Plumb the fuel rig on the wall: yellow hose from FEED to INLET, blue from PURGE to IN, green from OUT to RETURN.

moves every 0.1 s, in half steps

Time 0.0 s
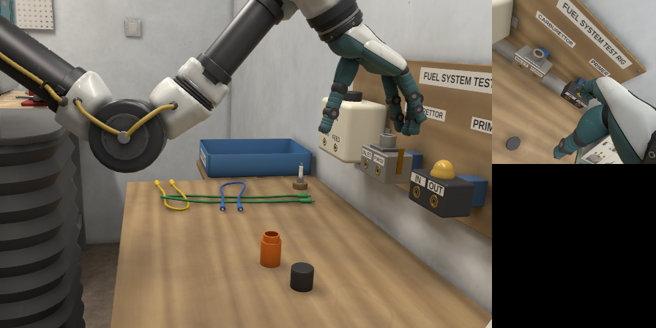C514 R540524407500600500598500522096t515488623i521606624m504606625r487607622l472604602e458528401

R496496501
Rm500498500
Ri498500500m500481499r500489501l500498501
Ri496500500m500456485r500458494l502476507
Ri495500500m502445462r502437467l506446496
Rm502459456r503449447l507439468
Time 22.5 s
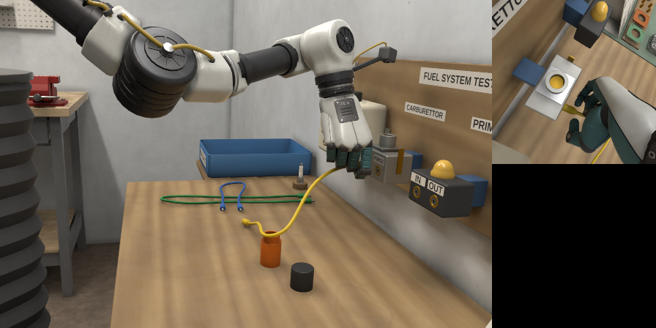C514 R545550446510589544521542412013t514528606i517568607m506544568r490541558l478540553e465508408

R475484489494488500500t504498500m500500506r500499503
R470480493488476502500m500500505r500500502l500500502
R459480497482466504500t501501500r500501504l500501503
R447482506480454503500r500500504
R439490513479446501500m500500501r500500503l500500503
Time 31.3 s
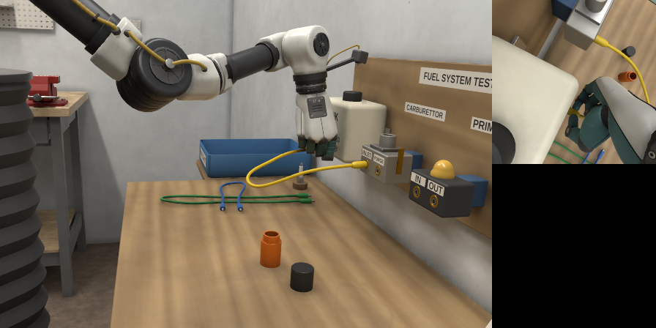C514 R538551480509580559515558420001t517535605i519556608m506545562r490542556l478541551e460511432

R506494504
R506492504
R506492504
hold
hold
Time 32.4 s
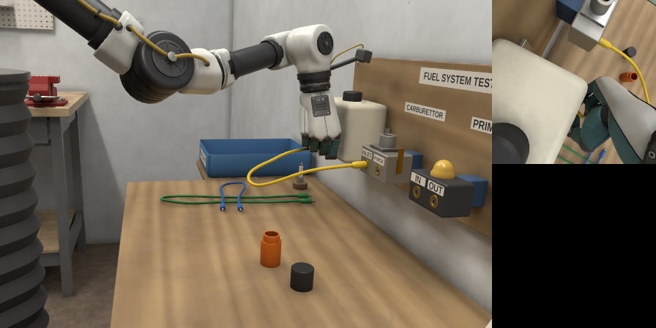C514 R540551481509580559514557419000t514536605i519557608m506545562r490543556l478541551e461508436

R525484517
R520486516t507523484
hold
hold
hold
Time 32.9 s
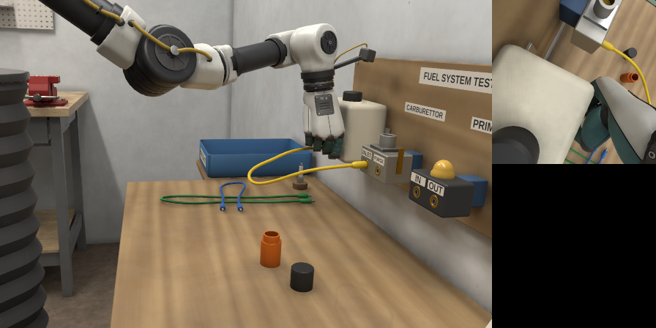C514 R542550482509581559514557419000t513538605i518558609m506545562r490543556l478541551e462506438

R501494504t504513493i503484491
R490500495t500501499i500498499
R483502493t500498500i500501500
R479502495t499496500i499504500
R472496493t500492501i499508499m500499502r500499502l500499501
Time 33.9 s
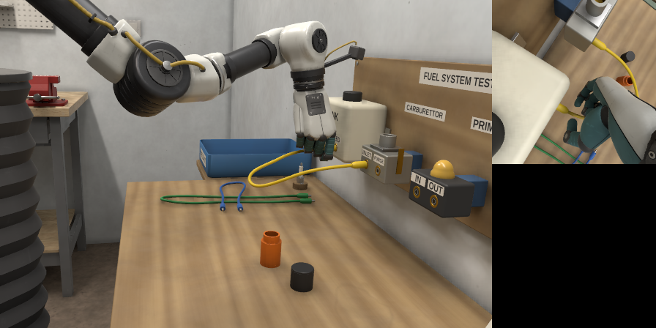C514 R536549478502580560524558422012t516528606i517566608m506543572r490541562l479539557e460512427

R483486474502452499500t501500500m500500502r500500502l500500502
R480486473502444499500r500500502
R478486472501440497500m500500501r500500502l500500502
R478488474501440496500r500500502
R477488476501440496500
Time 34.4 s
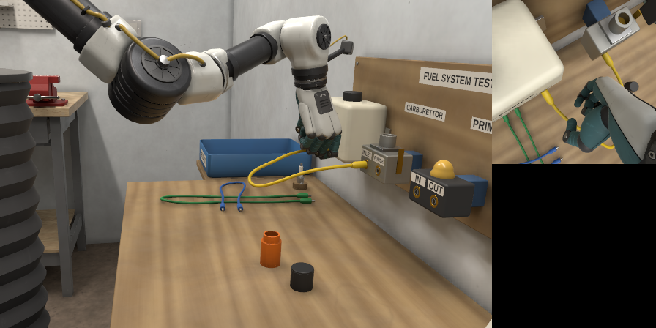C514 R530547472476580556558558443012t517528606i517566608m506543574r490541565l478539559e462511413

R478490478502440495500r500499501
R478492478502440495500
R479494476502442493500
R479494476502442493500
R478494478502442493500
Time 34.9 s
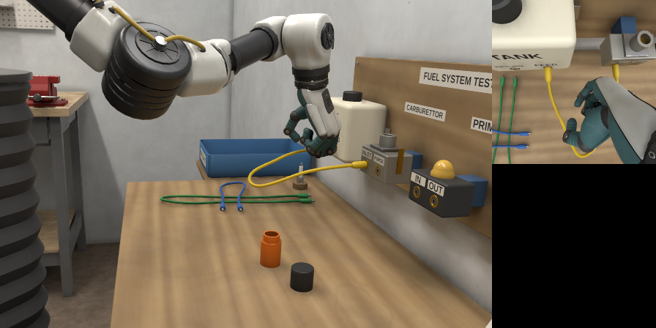C514 R525546466457580541580555475012t517528606i517566608m506543574r490540566l478539559e464507399

R478496480502442493500
R479496482504442492500
R478498480504442492500
R479498482506442492500
R479502482506444492500
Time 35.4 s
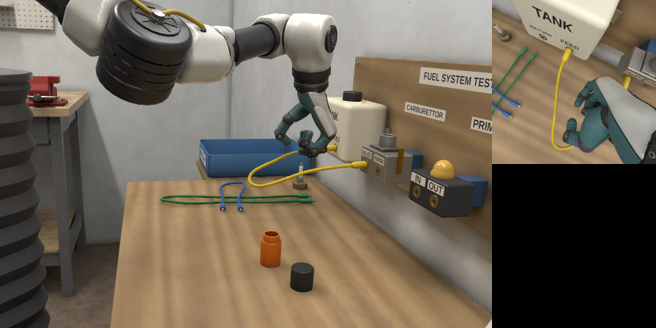C514 R520546460447583519585550518012t517528606i517566608m506543574r490540566l478539559e465501389

R479502482506444492500
R477502483506444492500
R478502484508444491500
R478504484509444490500
R480506484509444490500
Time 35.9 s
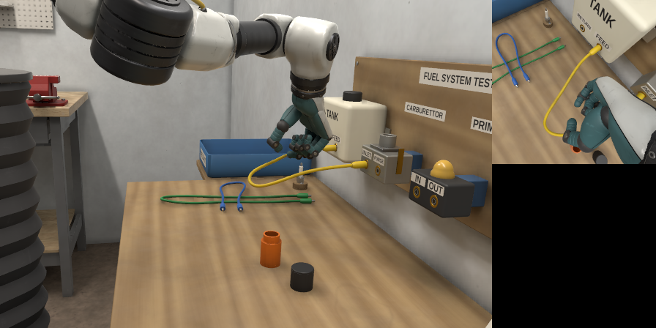C514 R515548455450587498567540562012t517528606i517566608m506543574r490540566l478539559e466495382

R480506484509446490500
R478508484509446490500
R476508485509446490500
R476508485510446492500
R476508485512446492500
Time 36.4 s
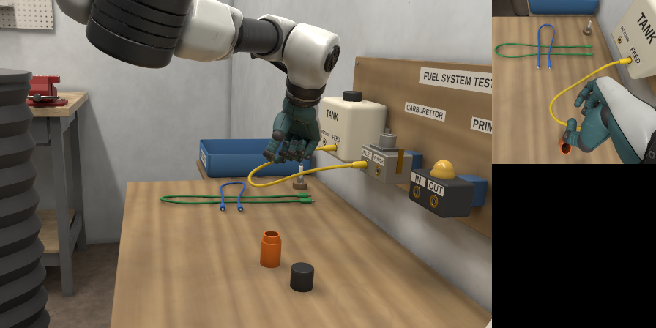C514 R510551450461591484535530589012t517528606i517566608m506543574r490540566l478539559e467490378

R476510485512446492500
R475512483513446494500
R475510483513448494500
R475510481513448494500
R473510482513448494500
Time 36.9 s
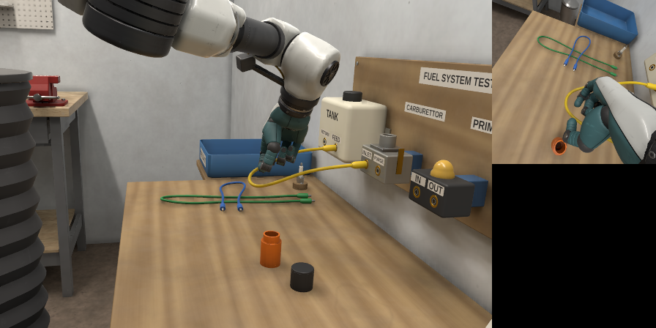C514 R505555446475595480493519598012t517528606i517566608m506543574r490540566l478539559e467487376

R470510481513446495500
R469510479511444496500
R468508475509442497500
R466506476508442499500
R463504473507442502500
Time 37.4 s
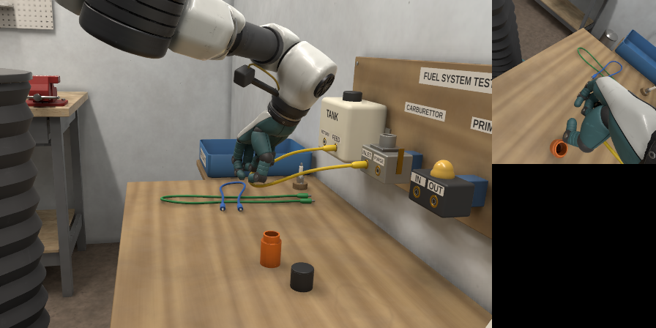C514 R498557440487597480449511585012t517528606i517566608m506543574r490540566l478539559e466488375

R462504471506442504500
R464502468502440506500
R464502470501442508500
R469502472499446509500
R473504476496454508500
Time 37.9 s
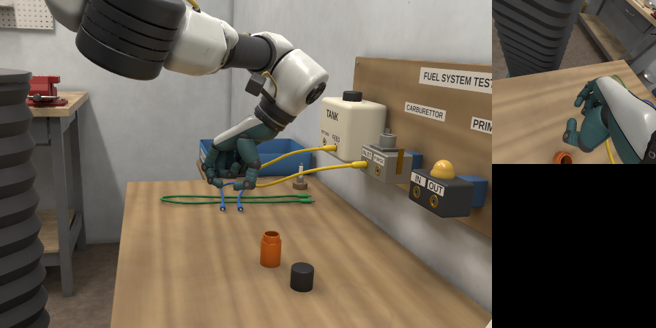C514 R491559432492597477415505552012t517528606i517566608m506543574r490540566l478539559e465493377

R481502481496466506500
R485502488498478505500
hold
hold
hold
B500500501
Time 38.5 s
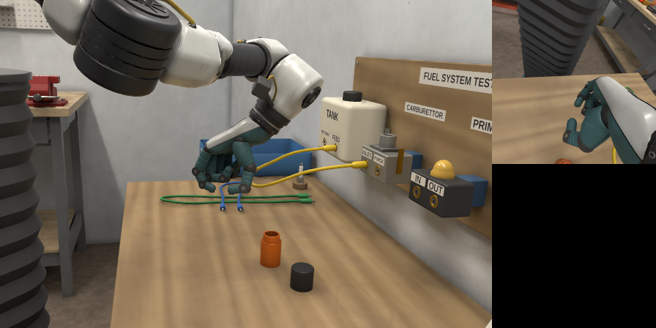C514 R489560430493596474409504540012t517528606i517566608m506543574r490540566l478539559e463498380

B502500508
B507500523
B512501539
B516502553
B519502563
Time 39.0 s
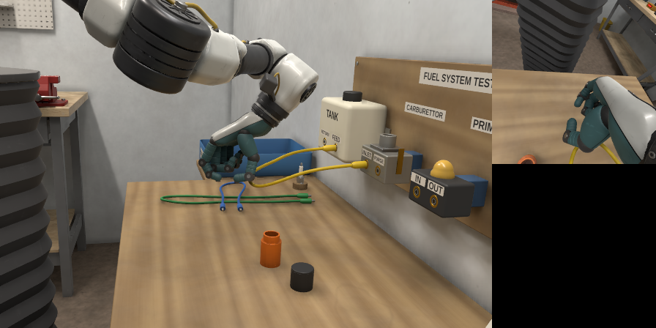C514 R491560451496596474404504529012t517528606i517566608m506543574r490540566l478539559e470498395

B521502570
B521502571
B520503569
B518502563
B515502551
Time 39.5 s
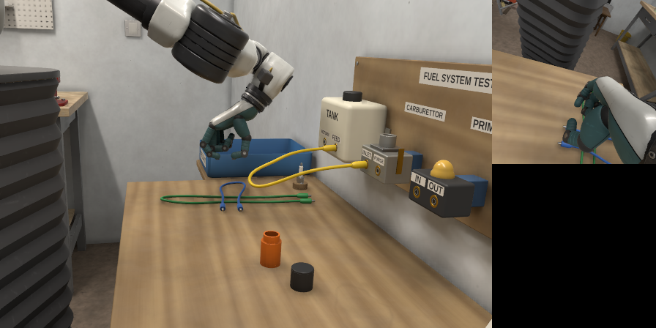C514 R488560490502596473400504506012t517528606i517566608m506543574r490540566l478539559e481498433

B511501538
B506501522
hold
hold
hold
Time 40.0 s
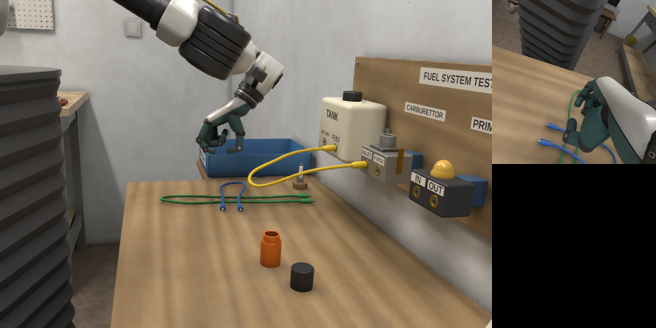C514 R485560501504596474400504499012t517528606i517566608m506543574r490540566l478539559e483497445

hold
hold
R498524501497498499500
R497554497496494499500
R496580493496494499500
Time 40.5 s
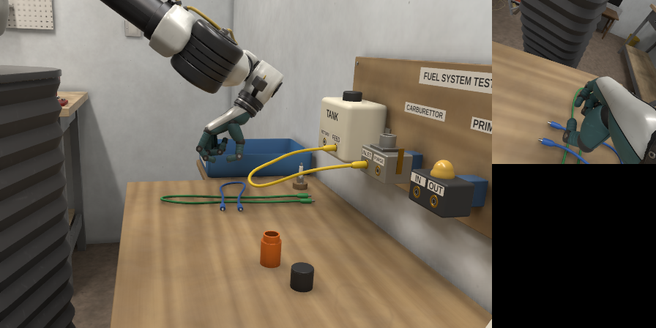C514 R485567501504596472400504496012t517528606i517566608m506543574r490540566l478539559e479503446

R496590493496492499500
R497594492496494499500
R496590493496494499500
R496572495497494499500
R495552498499496498500
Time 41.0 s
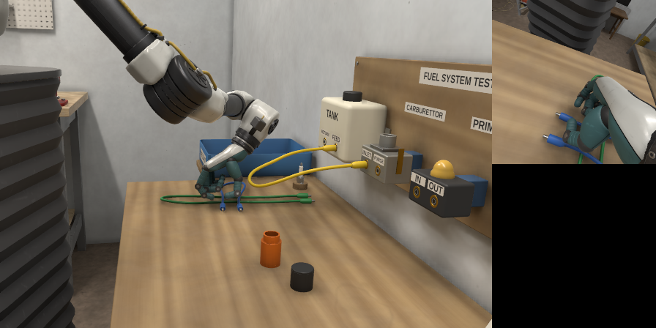C514 R484588499505595469400503492012t517528606i517566608m506543574r490540566l478539559e466518456

R491530499501502497500
R487514498501506497500
R487508498500506500500
R490506497500504500500
R494504500
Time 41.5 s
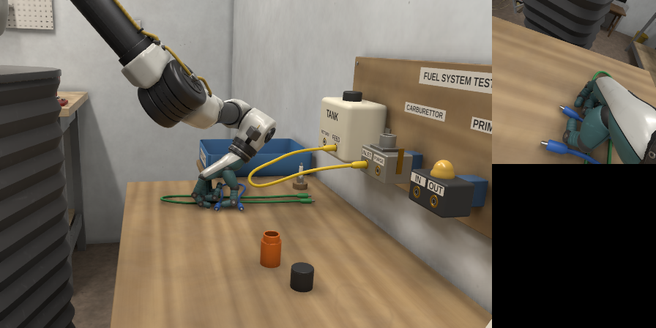C514 R482592499505595469400504495011t517528606i518565607m506543574r490540566l478539559e463520457

hold
hold
hold
R498498501t500504500i500498501
R498496501t500505500i500496501
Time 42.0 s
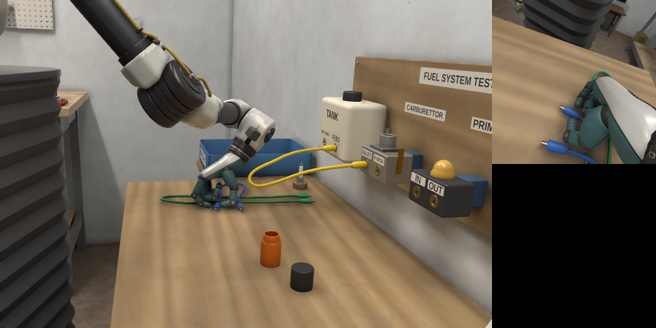C514 R482592499505595469400503495009t517530606i518564607m506543574r490540566l478539559e463520457

hold
R499496498t500503500i500495500
Ri500495500
Rt500502500i500495500
Rt501500499i501498499
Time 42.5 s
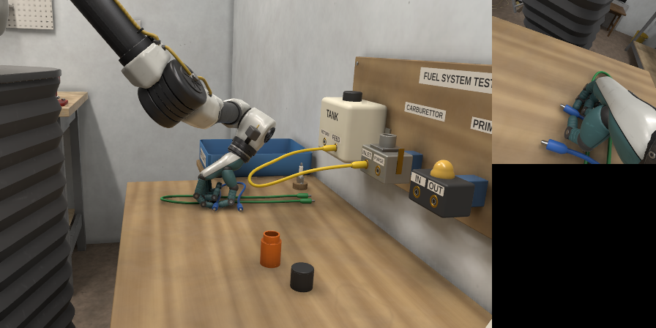C514 R482592499505595469400504495003t517533607i518558608m506543574r490540566l478539559e463520456

Rt501507495i501493495m500500498r500501498l501501498
Rt502513492i503488492m500500497r500500497
Rt502515492i503487492m500500497r500500497l501501497
R498496501501502497500t502515493i502485492m500500497r500500497
R498494501504504492500m500500497r500500497l500500498
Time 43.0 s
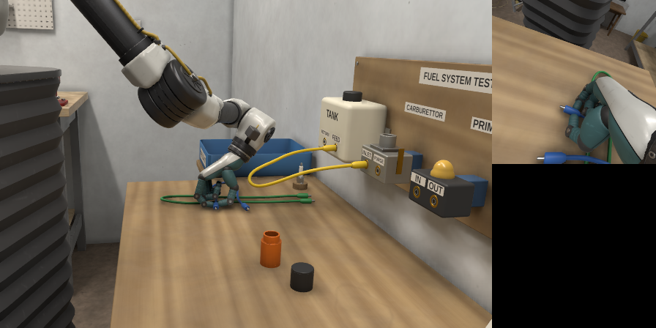C514 R482592499506595470400505496000t517535605i519557607m507543570r490540562l479540556e463520456

R499486503507506485500m500500497r500500497l500500498
R499474504512508479500m500500497r500500497l500500498
R499464509514518472500
R501458515516528467500t503515492m500500497r500501497l500501498
R502458518514536468500
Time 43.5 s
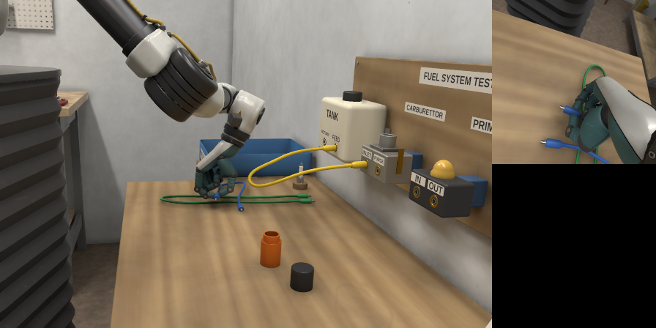C514 R484585501523595477404526512000t517535605i519556607m507543566r490541558l479541553e469515443

R501462521512540473500
R501466523511544475500m500501498r499501499l500501498
R501468523509548478500
R501468523508548480500
R501468523506550481500m500501499r500502499
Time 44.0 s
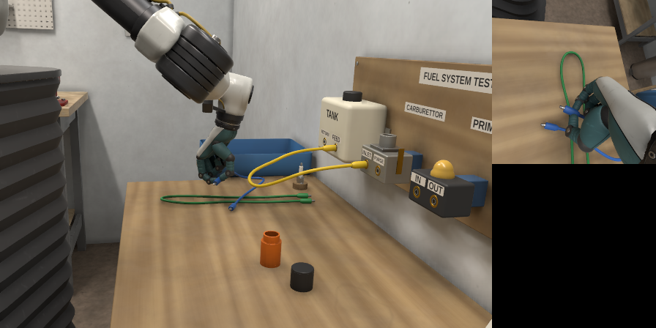C514 R485577506532591474422541548000t517535605i519556607m507544563r490542556l478542551e476506434

R499470522504550482500
R498472520503550484500
R498472518503550484500
R496472518503552484500
R493472517503552484500
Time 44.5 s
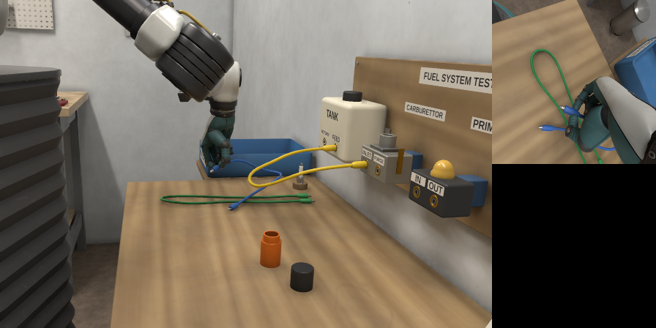C514 R485571510530588462456548576000t517535605i519556607m507545563r490543556l478542551e476505433

R493472515504554486500
R492472513506554485500
R491472510506554485500
R487472506506556485500
R487472505508556487500
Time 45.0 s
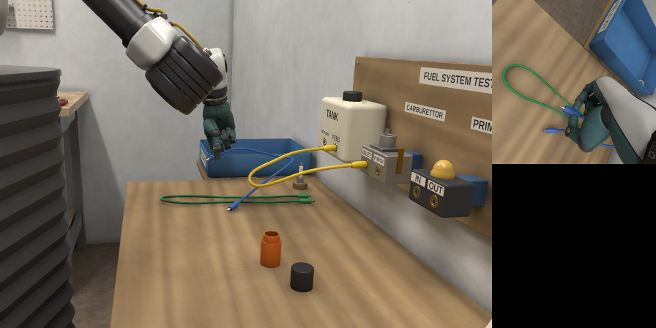C514 R482564512521587455500546589000t517535605i519556607m507545563r490543556l478542551e472510433

R484474503509558489500
R482476502511556490500
R478478499511558490500
R475480496513558489500
R472482493514558493500
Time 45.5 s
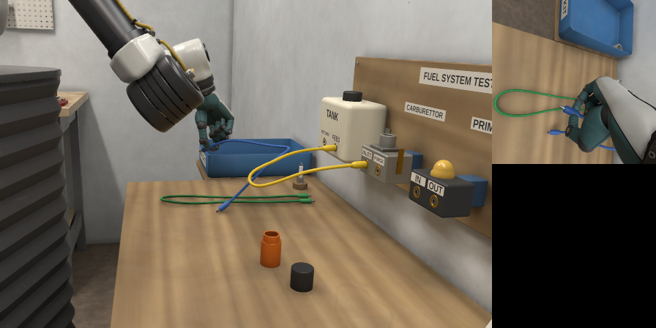C514 R477560512506590457546535581000t517535605i519556607m507545563r490543556l478542551e464518434

R468484492515558495500
R464490489516558497500
R458496487518558498500
R450504483520558502500
R445510481520556504500
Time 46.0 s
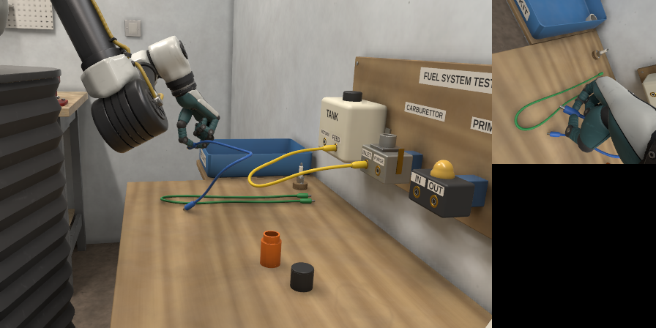C514 R467559509489596473581524554000t517535605i519556607m507545563r490543556l478542551e450527432

R443518482520550508500
R444522483518544509500
R454520488511530509500
R468514492506518506500
R484506497503508503500
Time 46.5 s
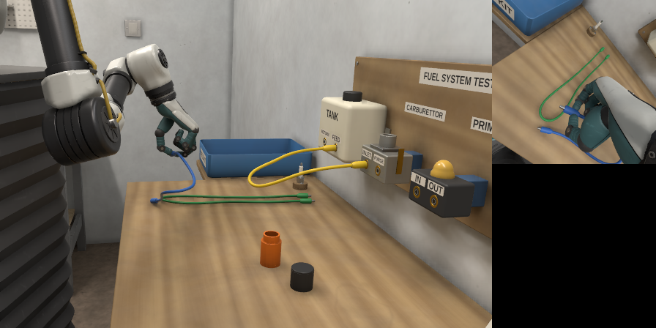C514 R456564506478597489591525532000t517535605i519556607m507545563r490543556l478542551e433533427

hold
hold
hold
hold
hold
R497498503
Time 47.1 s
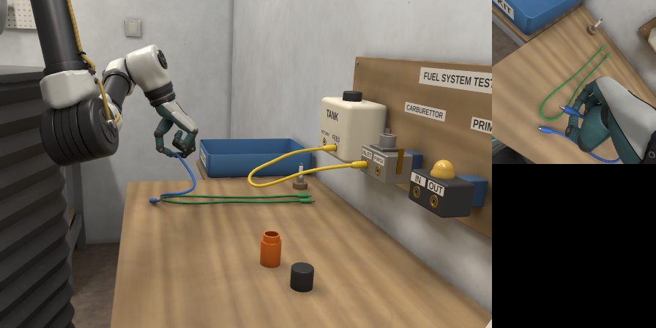C514 R456564506477597489591525532000t517535605i519556607m507545563r490543556l478542551e432533427

R497500503
R497500503
hold
hold
hold
B497499496
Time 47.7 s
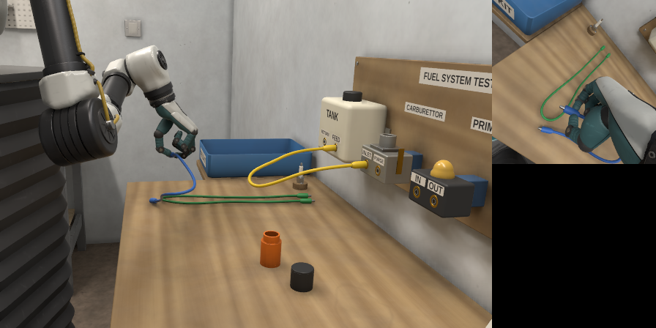C514 R456564506477597489591525532000t517535605i519556607m507545563r490543556l478542551e431534427

B489495483
B478491465
B469487449
B462485439
B460484436
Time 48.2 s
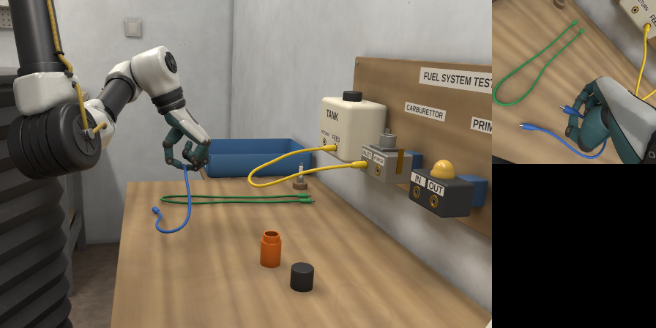C514 R465564481476597492595525519000t517535605i519556607m507545563r490543556l478542551e431533405

B462485439
B468487449
B478491465
B490495482
B495497489
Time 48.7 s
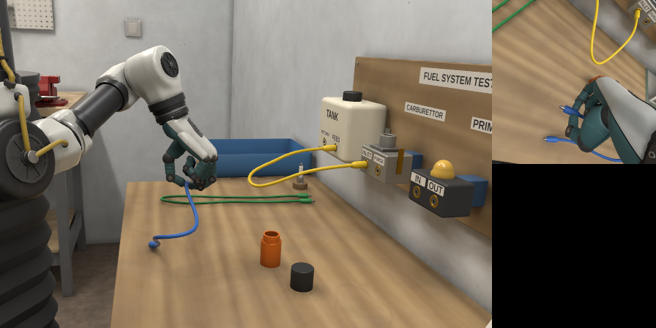C514 R471564448475597497597525504000t517535605i519556607m507545563r490543556l478542551e424534382

B492493482
B484486468
B477480454
B471476446
B469475441
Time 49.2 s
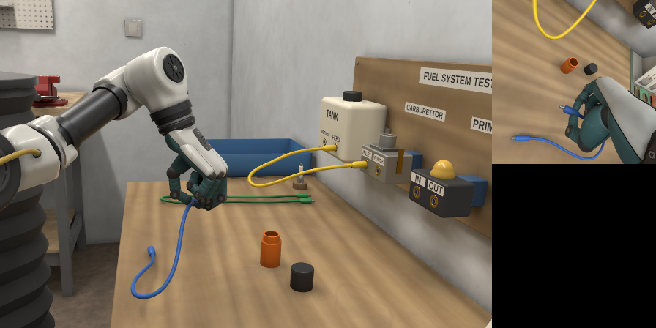C514 R477564420475597500596525489000t517535605i519556607m507545563r490543556l478542551e422533361

B470476443
B474479450
B479483459
B487489473
B495495488
